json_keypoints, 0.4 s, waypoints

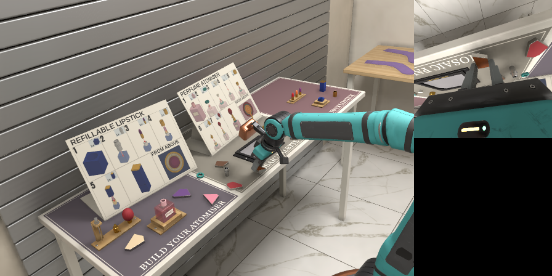R 528 -142 915, 44 -12 -89, 26 97 0, 27. Camera 41 966 1701, 47 -75 -47, -87 -48 -10
{"arm": {"points": [474.9, -127.7, 1021.7, 522.0, -164.2, 915.0, 534.3, -119.0, 915.2]}}

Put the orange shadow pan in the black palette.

{"arm": {"points": [486.0, -177.0, 1059.5, 523.0, -214.8, 950.0, 545.9, -183.6, 953.9]}}
